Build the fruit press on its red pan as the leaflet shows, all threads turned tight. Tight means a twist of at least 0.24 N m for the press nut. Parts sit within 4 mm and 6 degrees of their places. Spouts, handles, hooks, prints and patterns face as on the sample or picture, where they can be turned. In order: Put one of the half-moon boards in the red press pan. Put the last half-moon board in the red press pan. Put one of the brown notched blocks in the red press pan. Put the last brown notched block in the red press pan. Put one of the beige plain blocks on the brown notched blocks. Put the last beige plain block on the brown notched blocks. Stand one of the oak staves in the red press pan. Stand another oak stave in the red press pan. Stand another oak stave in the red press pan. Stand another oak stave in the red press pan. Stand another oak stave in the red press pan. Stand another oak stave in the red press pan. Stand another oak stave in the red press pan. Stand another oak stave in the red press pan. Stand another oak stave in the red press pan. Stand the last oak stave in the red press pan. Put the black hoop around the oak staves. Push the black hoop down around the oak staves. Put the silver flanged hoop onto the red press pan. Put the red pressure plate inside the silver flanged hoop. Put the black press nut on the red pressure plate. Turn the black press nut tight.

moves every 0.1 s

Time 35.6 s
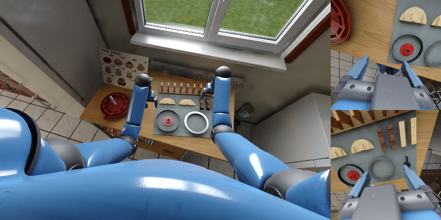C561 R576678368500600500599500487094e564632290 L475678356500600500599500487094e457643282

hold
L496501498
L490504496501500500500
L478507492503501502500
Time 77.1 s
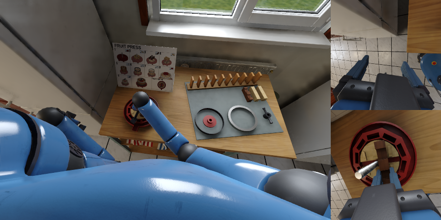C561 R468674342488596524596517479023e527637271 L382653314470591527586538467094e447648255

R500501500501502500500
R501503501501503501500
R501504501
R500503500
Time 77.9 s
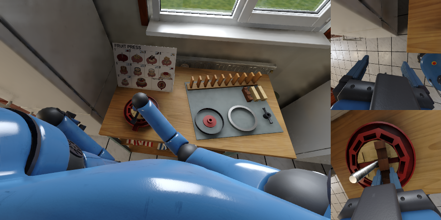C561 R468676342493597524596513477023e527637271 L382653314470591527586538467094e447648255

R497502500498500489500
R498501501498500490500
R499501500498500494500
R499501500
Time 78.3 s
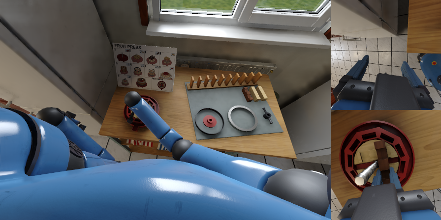C561 R468677342505598521597500476023e521633274 L382653314470591527587538467094e447648255

hold
R500500500
hold
hold
R500500500500500500511
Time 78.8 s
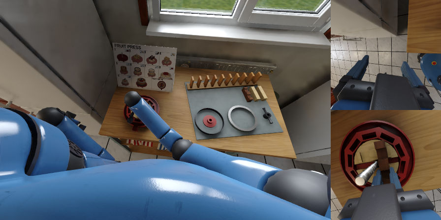C561 R468677342505598521597500476023e521633274 L382653314470591527586538467094e447648255

hold
hold
hold
R500496500
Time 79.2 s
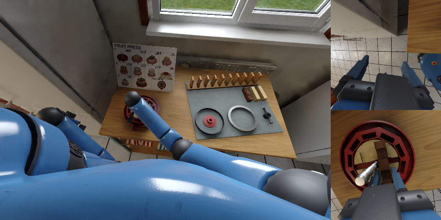C561 R467677342505598521597500476034e521633274 L382653314470591527586538467094e447648255

R500488500
R502481499
R505477496
R516479495500500499516
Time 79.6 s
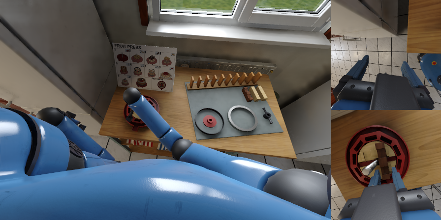C561 R469668341505598521597500477034e521633275 L382653314470591527586538467094e447648255

R532483495500499499500
R545489496500498500500
R552496500500497500500
R554501503500497500500
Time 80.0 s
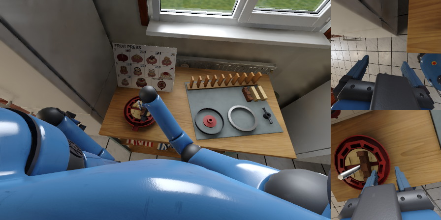C561 R489665340504598521598501480050e530638271 L382653314470591527586538467094e447648255

R554504505500497500500
R553506506500497499500
R552507507500496499500
R552507508500496499500
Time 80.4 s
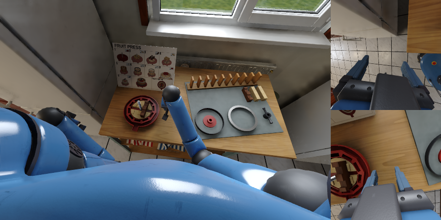C561 R510667343503598522599501485050e542643266 L382653314470591527587538467094e447648255

R553508508500497499500
R553508508500497500500
R552508508500497500500
R552508508500497499500
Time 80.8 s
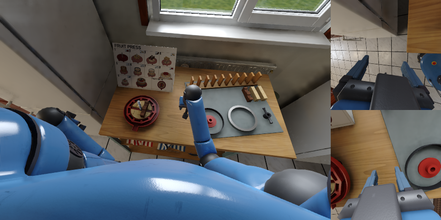C561 R536671347501598521600501491050e551645262 L382653314470591527586538467094e447648255

R552508509500496499500
R552508509500496500500
R553508509500497500500
R553508508500497499500
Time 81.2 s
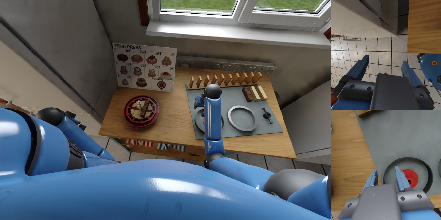C561 R560675350500598521600501496050e557645263 L382653314470591527586538467094e447648255

R552507508500497499500
R552505508500497499500
R552505508500496499500
R553504507500496500500
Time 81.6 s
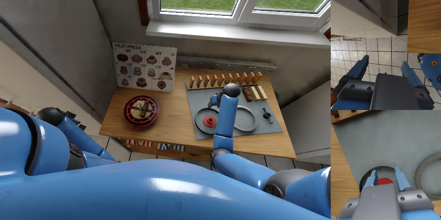C561 R583678354499598521600500502050e563644267 L382653314470591527586538467094e447648255

R553502507500497500500
R553500507500497499500
R553498507500497499500
R550495507500497500500
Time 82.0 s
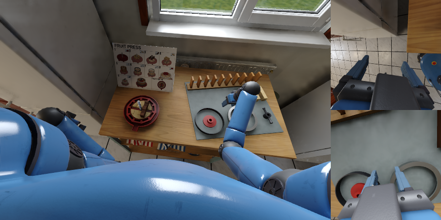C561 R607677357498598521600501507050e573640274 L382653314470591527586538467094e447648255

R546494508
R537494507500499499500
R524495506
R512497504
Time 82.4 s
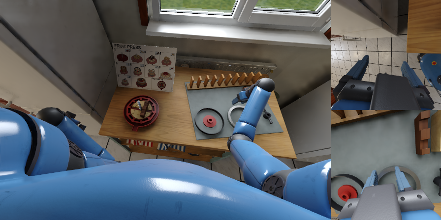C561 R621675360498598521600500509050e581634280 L382653314470591527586538467094e447648255

R504498502
hold
hold
hold
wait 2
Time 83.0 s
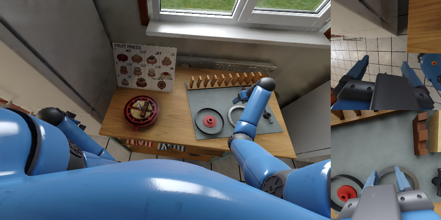C561 R621675360498598521600500509050e582634281 L382653314470591527586538467094e447648255

B500492500
B500478500
B500464499
R506503499 B500457499
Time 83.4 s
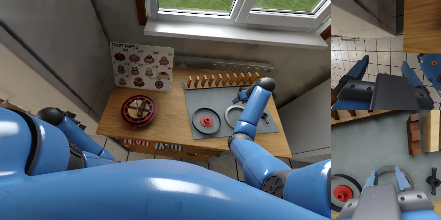C561 R623674360499598521600499509050e585634280 L383654313471592527587537467094e449648255

B500455498
L502498500 B500460499
B500471499
B500487500
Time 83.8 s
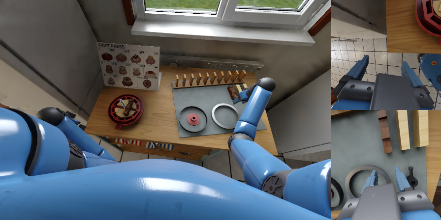C561 R620676360497598521600501509050e580634281 L381652314469591527586539467094e444648255

hold
hold
hold
hold
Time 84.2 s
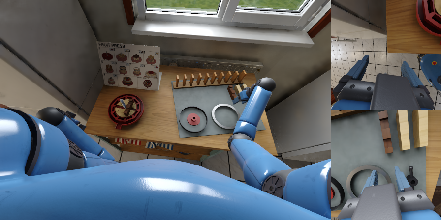C561 R622675360499598521600500509050e584634281 L383654314470592527587538467094e448648255

hold
hold
hold
hold
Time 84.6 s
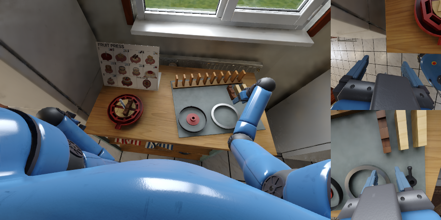C561 R621675360498598521600500509050e581634281 L382653314470591527586538467094e446648255

hold
R501500505
R502501513
R503502524
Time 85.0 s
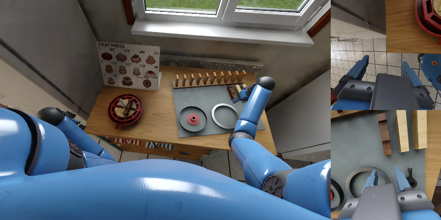C561 R622675363498598521600500509050e583632283 L382653314470591527586538467094e447648255

R503503533
R503503534
R503503530
R502502521
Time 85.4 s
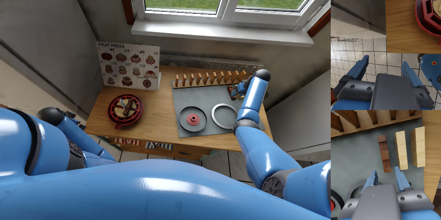C561 R623677377498598520600500509050e587623294 L382653314470591527586538467094e447648255

R502501512
hold
hold
hold
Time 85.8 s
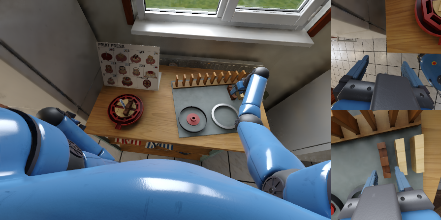C561 R624678380498598521600500509050e587620297 L382653314470591527586538467094e447648255

hold
hold
R500505501
R500511501
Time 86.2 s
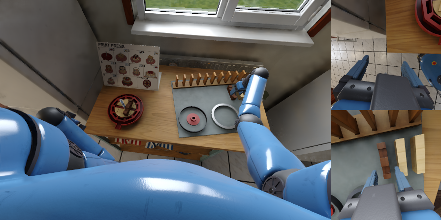C561 R624678380498598521600500509050e588620297 L382653314470591527586538467094e447648255

R500515500
R500517500
R500515500
R500510500
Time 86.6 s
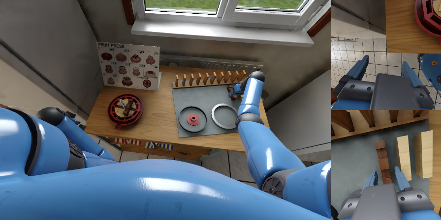C561 R624686380498598521600500509050e588619298 L382653314470591527586538467094e447648255

R500505500
hold
hold
R500499500500499500460
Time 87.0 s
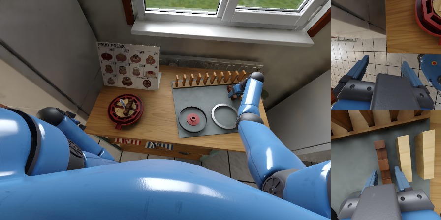C561 R624687380498598521600500509050e588619298 L382653314470591527586538467094e447648255

R500500499500499500460
R500500499500500500460
hold
R500499500500500500460
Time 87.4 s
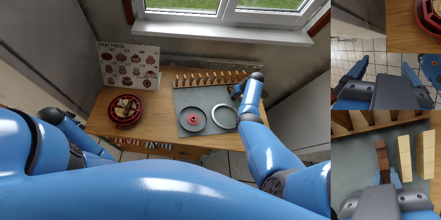C561 R624687380498598521600500509024e588619298 L382653314470591527586538467094e447648255

hold
hold
R500494500
R500487499
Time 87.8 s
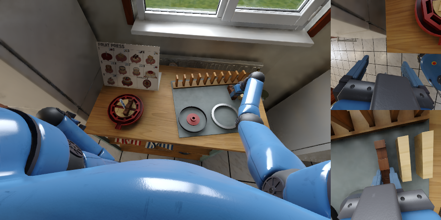C561 R624685380498598521600500510023e588619298 L382653314470591527586538467094e447648255

R498482491
R497481481
R497486473
R497492469
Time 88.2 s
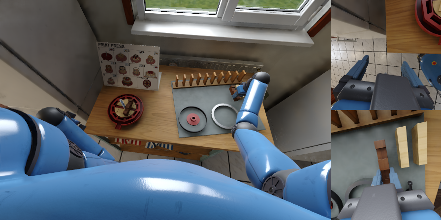C561 R623678371498598521600500510023e585626291 L382653314470591527586538467094e447648255

R497497475
R498500485
R499501494
hold
